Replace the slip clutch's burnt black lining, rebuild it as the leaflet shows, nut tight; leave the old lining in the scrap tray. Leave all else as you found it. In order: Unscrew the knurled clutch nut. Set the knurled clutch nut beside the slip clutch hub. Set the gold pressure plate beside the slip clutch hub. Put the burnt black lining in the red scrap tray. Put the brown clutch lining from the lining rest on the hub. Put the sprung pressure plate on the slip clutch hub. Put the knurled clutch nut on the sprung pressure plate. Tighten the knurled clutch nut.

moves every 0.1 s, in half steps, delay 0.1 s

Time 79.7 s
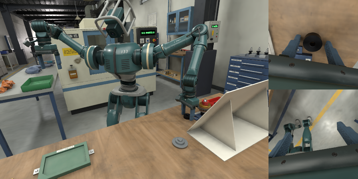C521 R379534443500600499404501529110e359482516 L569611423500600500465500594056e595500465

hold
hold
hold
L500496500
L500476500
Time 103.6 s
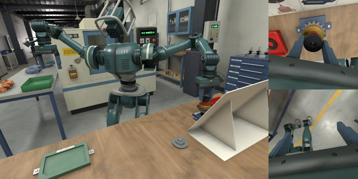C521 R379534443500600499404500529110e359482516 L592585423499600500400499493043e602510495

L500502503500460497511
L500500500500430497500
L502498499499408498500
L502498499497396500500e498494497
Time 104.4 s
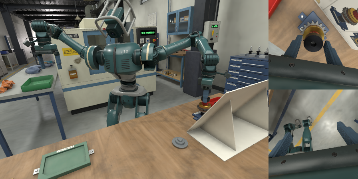C521 R379534443500600499404500529110e359482516 L592586423500600500456500410054e601507494

L500500500497394500500e497492500
L500500500497394500500
L500500500497396500500
L500500500497394500500
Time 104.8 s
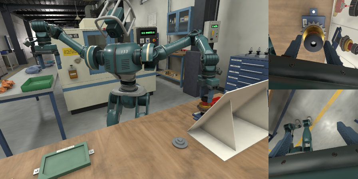C521 R379534443500600499404500529110e359482516 L592586423500600500541500409054e600504493

L500500500497396500500
L500500500498394501500
L500500500498394501500e497490495
L500500500499392498500
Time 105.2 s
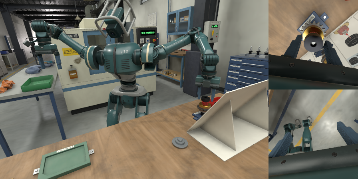C521 R379534443500600499404500529110e359482516 L592586423500600500589500454054e599501492

L500500500499396498500
L500500500499396498500
L500500500497394500500
L500500500497394500500e492484496
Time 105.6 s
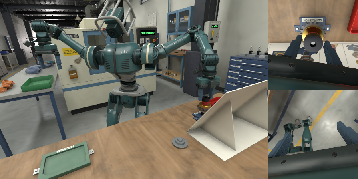C521 R379534443500600499404500529110e358482516 L592586423500600500595500530054e598498490

L500500500499396498500
L499500498499394498500
L499500498497394500500
L500498500497396500500
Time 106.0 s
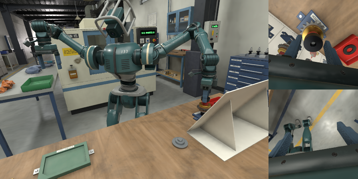C521 R379534443500600499404500529110e359482516 L592586423500600500537500593054e595493488

L500498500498394501500
L500500500498392501500e486480488
L500500500499394498500
L498500501499396498500
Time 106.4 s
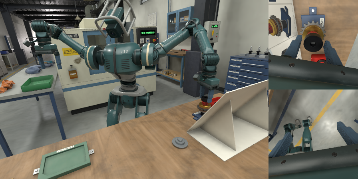C521 R379534443500600499404500529110e359482516 L592586423500600500470500596054e593489486

L500500500499396498500
L500500500497396500500e482476481
L500500500497402500500
L500500500500438500500
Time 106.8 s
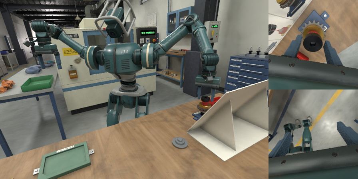C521 R379534443500600499404500529110e359482516 L592586423500600500408500540054e587482481

L500500500500476500500
hold
hold
L500500500500502500476
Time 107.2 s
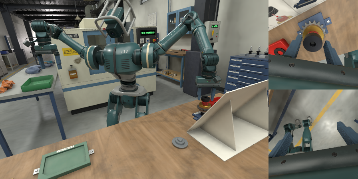C521 R379534443500600499404500529110e358482516 L592586423500600500402500521054e587481480

hold
hold
hold
L497500500500508500500
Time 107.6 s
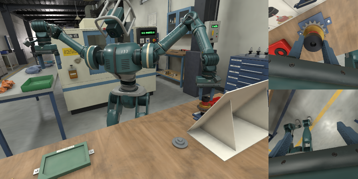C521 R379534443500600499404500529110e358482516 L592586423500600500402500522043e587482480

L497500500501544502500
L498500501501584502500
L498500501501606502500
L498500501503610500500e526534526
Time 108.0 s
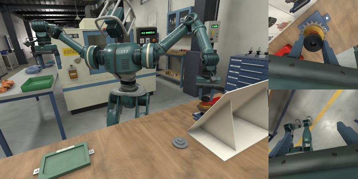C521 R379534443500600499404500529110e358482516 L592586423500600500414500550043e589484482

L498500501503610500500
L498500501504608502500
L500500500504610502500
L500502500504610502500
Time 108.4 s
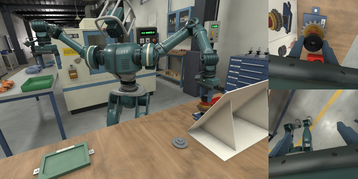C521 R379534443500600499404501529110e359482516 L592586423500600499477501597043e593490487

L500502500503610500500
L500502500503610500500e515526511
L500502500504610499500
L500502500504610499500
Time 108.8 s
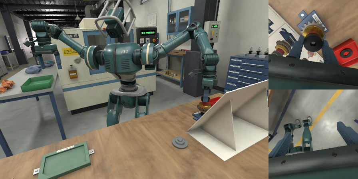C521 R379534443500600499404501529110e359482516 L592586423499600499554501584043e596495489

L500502500502610499500
L500502500502610499500e509522509
L500502500502608499500
L500502500502608499500
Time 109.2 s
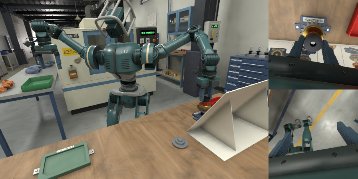C521 R379534443500600499404501529110e358482516 L592586423499600500598501520043e598499491

L500502500502612499500
L500502500503612500500
L500502500503610500500
L500502500503608500500e507518507
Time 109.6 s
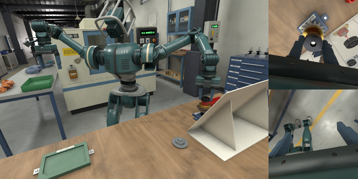C521 R379534443500600499404501529110e359482516 L592586423500600500582500443043e599502492

L500502500503608500500
L500502500504610502500
L500502500504610502500
L498502501503608500500
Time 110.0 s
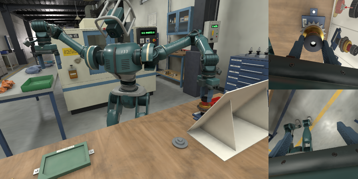C521 R379534443500600499404501529110e359482516 L592586423500600499516499401043e600506493

L498502501503608500500e505516504
L498502501504610499500
L500502503504610499500
L500502503504610499500
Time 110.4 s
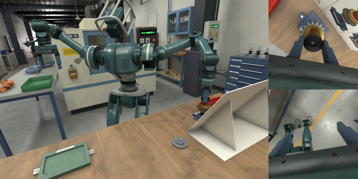C521 R379534443500600499404500529110e359482516 L592586423500600499441499420043e601508495

L500502503504608499500e504514499
L500502503504602499500
L501502502502566499500
L501502502502526499500
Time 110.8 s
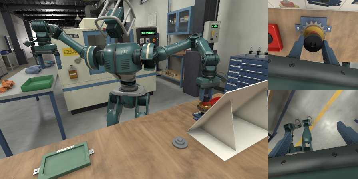C521 R379534443500600499404500529110e359482516 L592586423499600500400499491043e602511495

hold
hold
L501502502502482499514
L501502502499460498511
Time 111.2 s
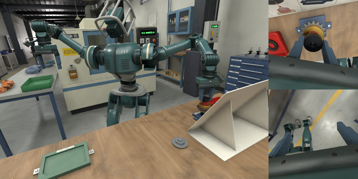C521 R379534443500600499404501529110e359482516 L592586423499600500400499496043e602511495

L500500500499432498500
L500498500499408498500
L500500500499394498500e499494498
L500500500497394500500
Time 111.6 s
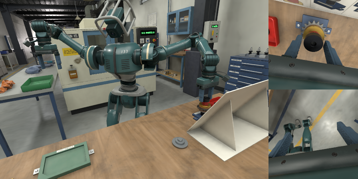C521 R379534443500600499404501529110e359482516 L592586423500600500417500444054e601509494

L500500500497394500500
L500500500499392498500
L500500500499392498500
L502500499497394500500
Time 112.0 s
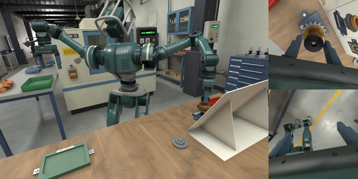C521 R379534443500600499404500529110e359482516 L592586423500600500481501402054e601506493

L500498500497394500500e497494500
L500498500497394500500
L499500498497394500500
L500500500497392500500
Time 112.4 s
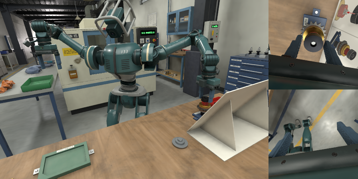C521 R379534443500600499404501529110e359482516 L592586423500600500547500412054e600505493

L500500500497394500500
L500500500500394500500
L500500500500392500500
L500500500497394500500e495490496
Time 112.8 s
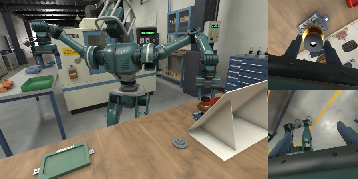C521 R379534443500600499404501529110e359482516 L592586423500600500596500471054e599501492

L500500500497394500500
L500500500499394498500
L500500500499394498500
L500500500497394500500
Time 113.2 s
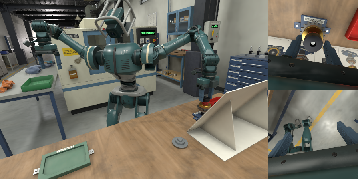C521 R379534443500600499404500529110e359482516 L592586423500600500588500547054e598498490

L500500500497394500500
L500500500499392498500e493484490
L500500500499392498500
L500500500497394500500
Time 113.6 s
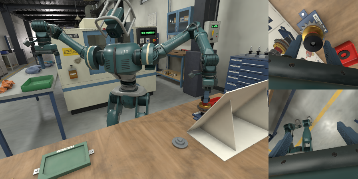C521 R379534443500600499404500529110e359482516 L592586423500600500520500598054e595493488

L498500501498394501500
L499500498498394501500
L499500498499394498500
L500500500499394498500
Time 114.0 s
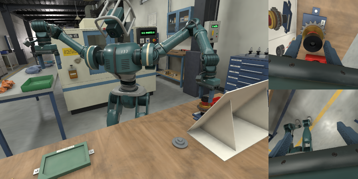C521 R379534443500600499404500529110e359482516 L592586423500600500446500584054e592488484

L498500501499394498500
L500498500498402501500e481480484
L500500500498438501500
L502500499500476500500
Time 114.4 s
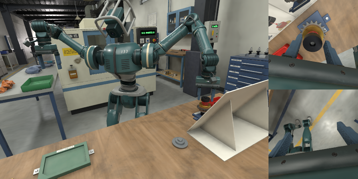C521 R379534443500600499404500529110e359482516 L592586423500600500405500532054e588483481

L500500500
hold
L498500501500502500476
hold
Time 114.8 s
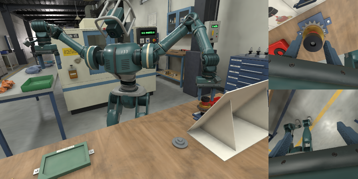C521 R379534443500600499404500529110e359482516 L592586423500600500402500522054e587483480

L500500500
hold
L498500501500508500500
L498500501500546500500
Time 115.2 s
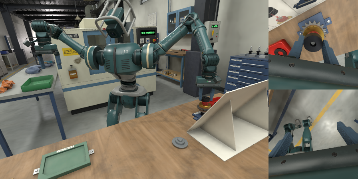C521 R379534443500600499404500529110e359482516 L592586423500600500402500522043e588483480

L498500501501588502500
L498500501501608502500e527532525
L500500500501612502500
L500500500503612500500
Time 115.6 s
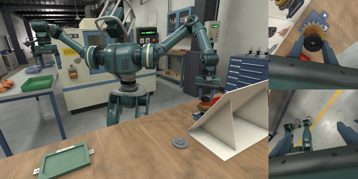C521 R379534443500600499404500529110e359482516 L592586423500600500427500568043e591487484

L500500500503614500500
L500500500503612500500
L500500500504610502500e516530516
L500500500504610502500
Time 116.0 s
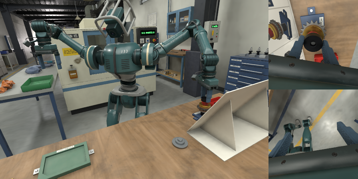C521 R379534443500600499404501529110e358482516 L592586423500600499501501600043e594492488

L500500500503612500500
L500502500504614499500
L500502500504614499500
L500502500503614498500
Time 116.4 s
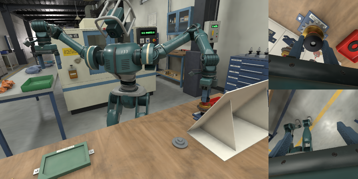C521 R379534443500600499404501529110e359482516 L592586423499600499573501568043e597497490

L500502500502612499500e510522507
L500502500502612499500
L500502500503612498500
L500502500503612498500
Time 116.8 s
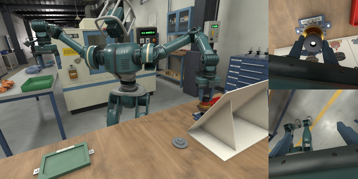C521 R379534443500600499404500529110e359482516 L592586423499600499598501482043e599502492

L500502500502612499500
L500502500503612500500e506518505
L500502500503612500500
L500502500503612500500
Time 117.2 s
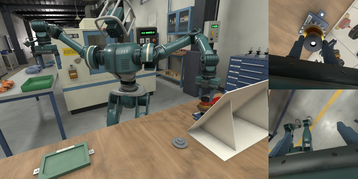C521 R379534443500600499404501529110e359482516 L592586423500600500554500416043e600505493

L500502500503614500500
L500502500503614500500
L500502500504612502500e507518503
L500502500506612501500
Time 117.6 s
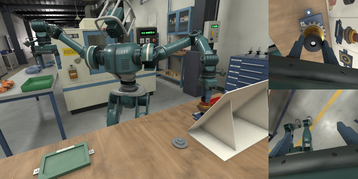C521 R379534443500600499404501529110e359482516 L592586423500600499485499401043e601506494

L501502502504610499500
L501502502503600500500
L501500502503586500500
L501500502502572499500
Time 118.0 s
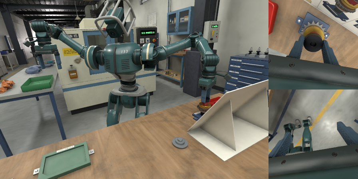C521 R379534443500600499404501529110e359482516 L592586423499600499420499440042e601509494

L501500502502558499500e503510500
L501500502502536499500
hold
hold
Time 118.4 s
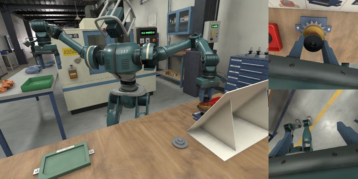C521 R379534443500600499404501529110e359482516 L592586423499600499403499476042e602510495

L500500500502504499540
L500500500502504499540
L501500502502504499540
L500500500502502499539
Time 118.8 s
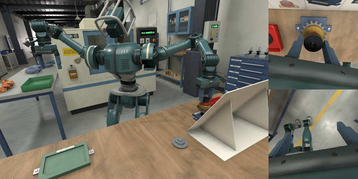C521 R379534443500600499404500529110e359482516 L592586423499600500402499478056e602510495

hold
hold
hold
hold
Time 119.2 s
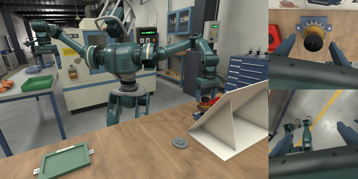C521 R379534443500600499404501529110e359482516 L592586423500600500402500478087e602511494

L500496500
L500476500
L498452501500498500500
L495426506500492500500
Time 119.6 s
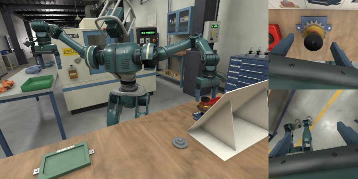C521 R379534443500600499404500529110e359482516 L592584423500600500402500479090e602510495

L488408511500484500500
L475406523500468500500
L465416534499454498500
L467436533499456498500
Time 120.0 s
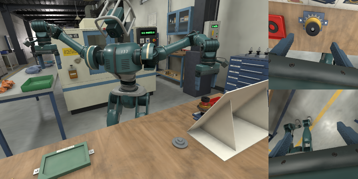C521 R379534443500600499404500529110e359482516 L590567425500600500406500466090e600507500

L476458525500468500500
L486480512501484502500
L495494503
hold
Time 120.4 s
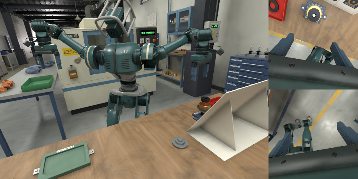C521 R379534443500600499404500529110e359482516 L584557431501600500416500445090e597503505

hold
hold
hold
hold
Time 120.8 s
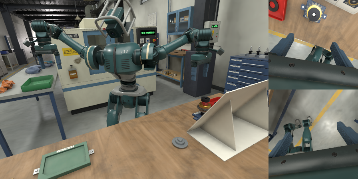C521 R379534443500600499404500529110e359482516 L584557431500600500416500445090e597503505

hold
hold
hold
hold
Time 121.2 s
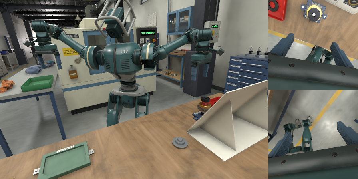C521 R379534443500600499404500529110e359482516 L584557431500600500416500445090e597503505

done
